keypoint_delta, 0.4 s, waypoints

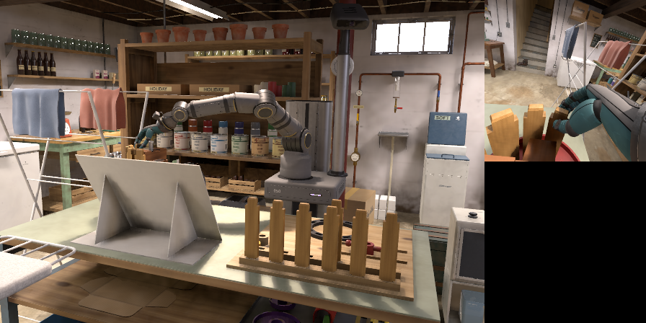R -393 216 1581, -47 84 -27, -64 -12 75, 15, tips 12 25 104, 19 53 106, 6 54 105. Base. Camera 461, 0 17 99, 100 -1 0

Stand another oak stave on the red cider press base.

R500493500503501497497500504t500499500i501502500m500500500
